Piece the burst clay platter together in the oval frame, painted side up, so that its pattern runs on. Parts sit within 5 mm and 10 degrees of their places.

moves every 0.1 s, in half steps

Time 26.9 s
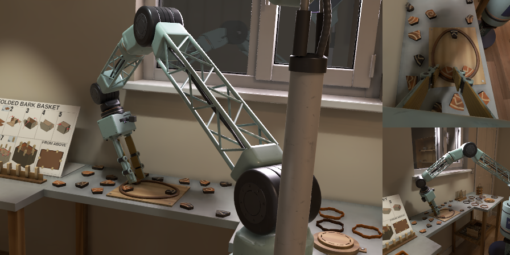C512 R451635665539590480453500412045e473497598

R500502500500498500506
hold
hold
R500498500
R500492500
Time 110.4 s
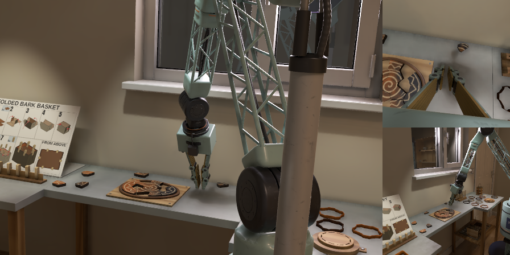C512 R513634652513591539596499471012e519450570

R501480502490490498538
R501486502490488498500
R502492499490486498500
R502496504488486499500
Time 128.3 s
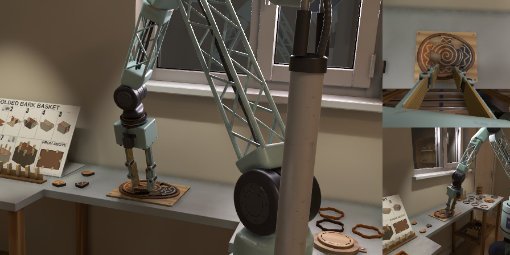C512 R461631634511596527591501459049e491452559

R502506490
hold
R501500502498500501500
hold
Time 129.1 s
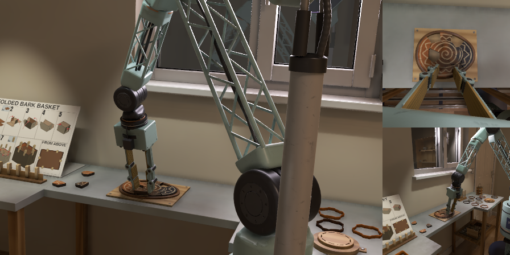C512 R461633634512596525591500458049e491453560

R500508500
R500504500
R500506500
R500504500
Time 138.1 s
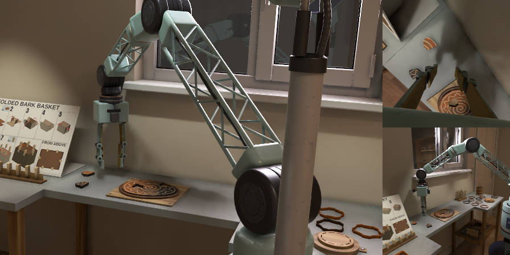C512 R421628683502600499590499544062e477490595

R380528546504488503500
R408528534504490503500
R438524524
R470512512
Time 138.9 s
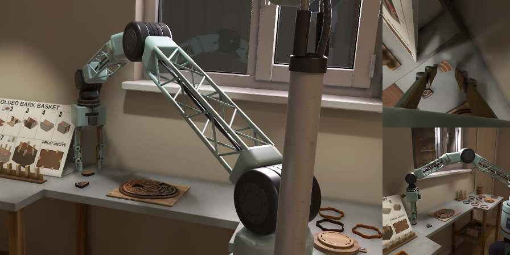C512 R401634691501600500586500551062e465508601

hold
R500510500
R499518498
R499522498
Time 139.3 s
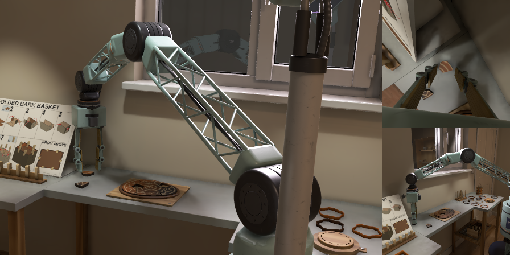C512 R401635691500600500586500551062e465509601

R500518500
R500512500
R500508500500500500483
hold
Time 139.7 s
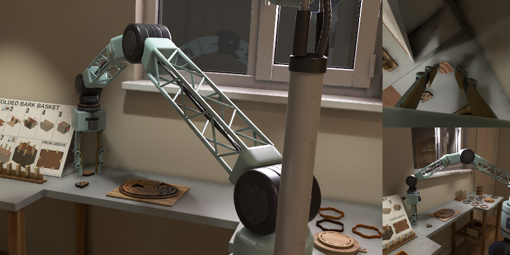C512 R401638690500600500586500551062e464510601

hold
hold
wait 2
R500498500
R500490500
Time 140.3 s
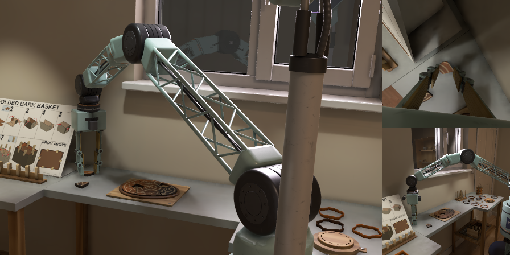C512 R401638691500600500586500551048e464510601

R504478498500498500500
R517464489500488500500
R535456476500474500500
R566460457500450500500
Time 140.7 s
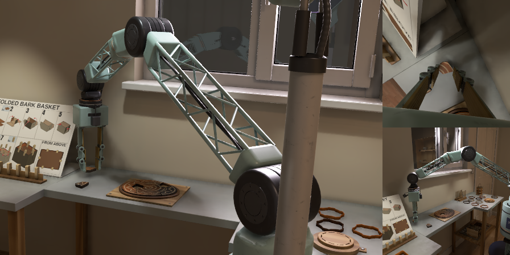C512 R404632688500600501581500558048e467503599

R591472440500430500500
R604484431497422499500
R605488428496422497500
R602496432496422496500
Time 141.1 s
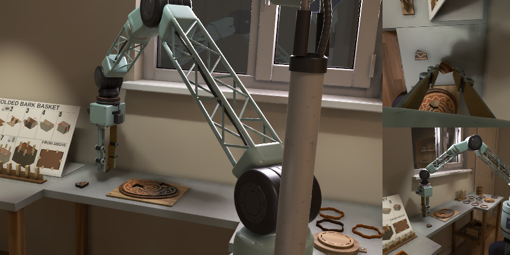C512 R421628677498600502547499588048e480481589

R602502432497422495500
R601506433497422495500
R601512433497424495500
R596514437496428496500
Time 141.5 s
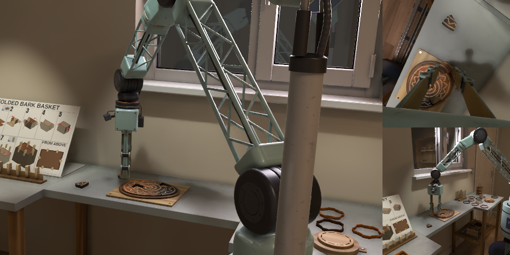C512 R444629661498600502486497599048e491468582

R574516450496444496500
R548514467496462496500
R523510484496482496500
R507504496
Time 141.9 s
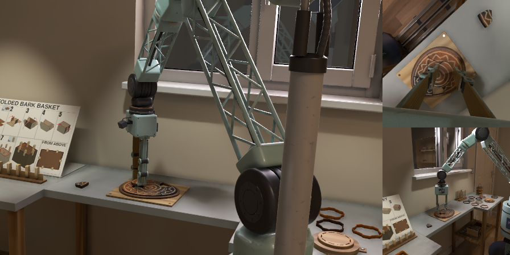C512 R456632653499600501457499590048e496464579

R500500500499500498500
R498502501
hold
hold
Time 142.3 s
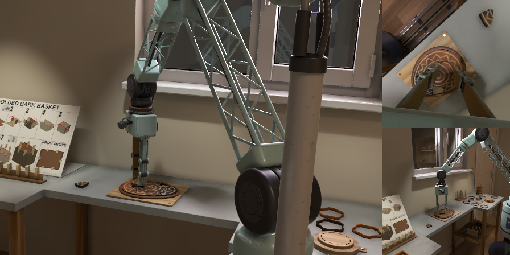C512 R456632653500600500457500590048e496464580

hold
R501504502
R503510501
R502510499
R500508500
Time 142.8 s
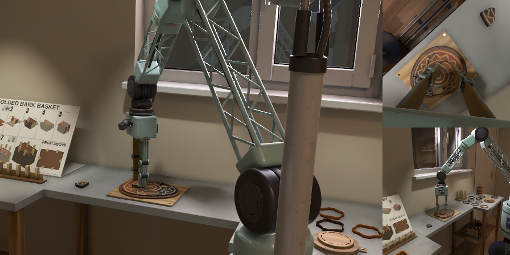C512 R456634653500600500457500590048e496465580

R500506500
R500506500
R500504500
R500502500500500500510
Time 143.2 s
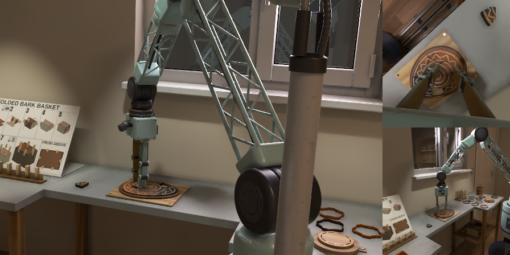C512 R456635653500600500457500590048e495465581

R500502500500500500506
hold
hold
R500498500
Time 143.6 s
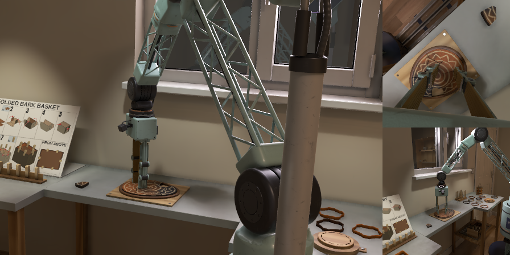C512 R456635653500600500457500590054e495465581

R500492500
R497482499500502500506
R483472502500508500500
R464466504500518500500
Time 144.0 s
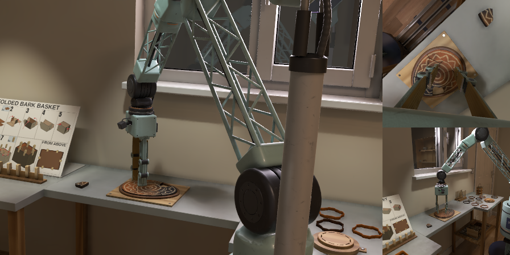C512 R455631653500600500459499591061e496464579

R432474507499534498500
R409484509500550500500
R390498512500558500500
R387502511500560500500
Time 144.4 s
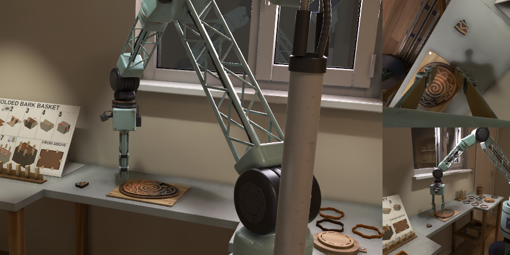C512 R438627655501600500490500599060e487468579

R383510511501560502500
R385516510501560502500
R387520511502560504500
R394524510502556504500
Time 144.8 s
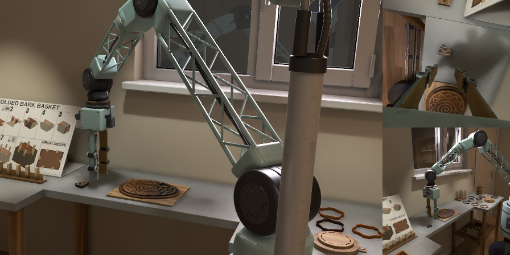C512 R417629657502600499528500596060e473478581

R419522509502542504500
R447520506502528504500
R475512503
R491504500502504504500
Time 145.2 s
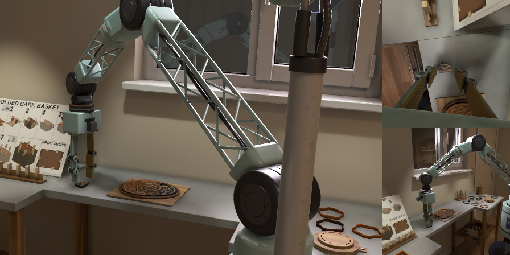C512 R402634658502600499553500585060e465486583

R501500502502500504500
hold
hold
R499510498
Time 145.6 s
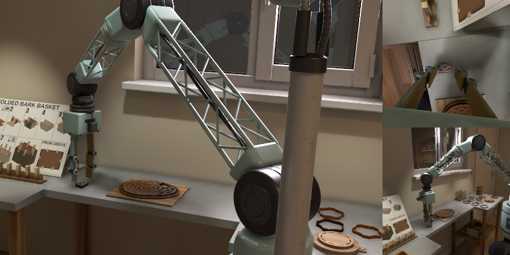C512 R402634659500600500553500585060e466485583

R501518497
R499524498
R500516500
R500510500
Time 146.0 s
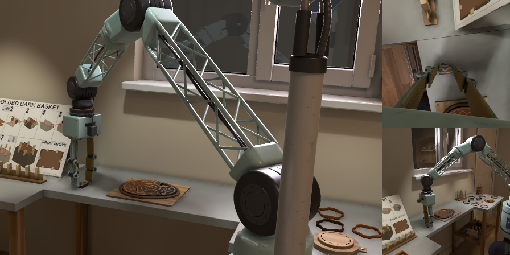C512 R402637658500600500553500585060e465487583

R500506500500500500483
hold
R500502500
hold
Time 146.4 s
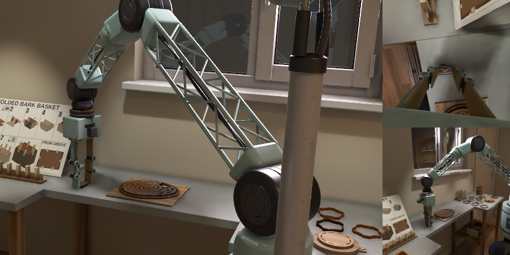C512 R402638658500600500553500585050e465487584

hold
hold
R500498500
R500490500
R504480500500498500500
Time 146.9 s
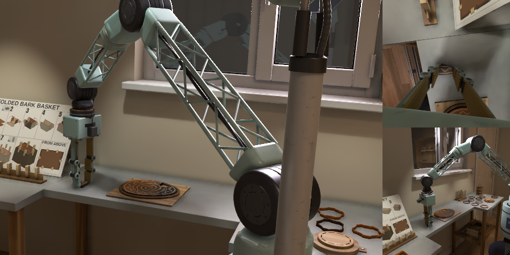C512 R402637658500600500553500585047e465487583

R520464499500492500500
R540456500500482500500
R577460502500468500500
R608474502497456499500
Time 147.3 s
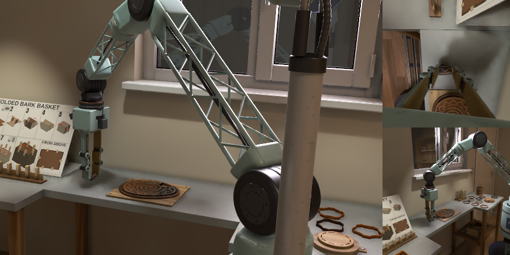C512 R413630659500600501538499593047e471479581

R631484502497448499500
R633488503497446499500
R635494502498446496500
R633498503500446496500
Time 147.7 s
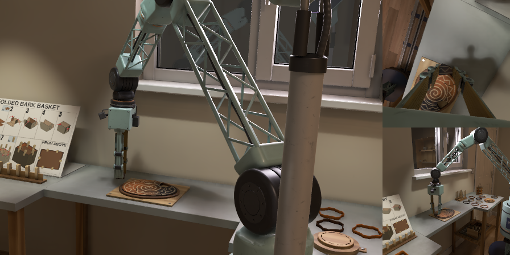C512 R441628659498600500500500600047e488469581

R632502502500444496500
R635508502500444496500
R632514502498446496500
R623518502498450496500
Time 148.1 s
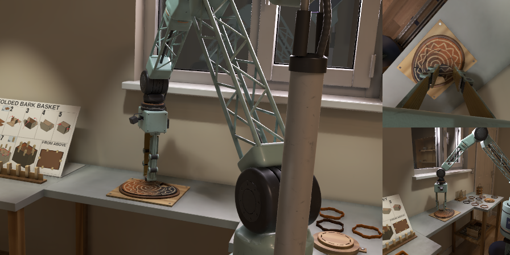C512 R468630659498600500461499592047e503463582

R595516502500462496500
R561514501499476494500
R528510502499488494500
R507506501
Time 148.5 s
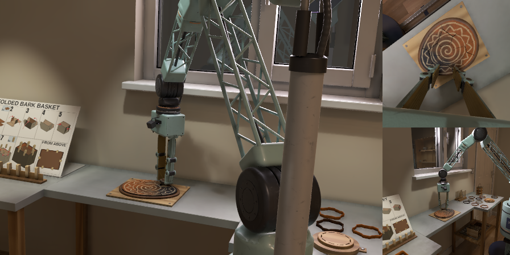C512 R479632659499600500447500585047e510462583

hold
hold
R500500500
hold
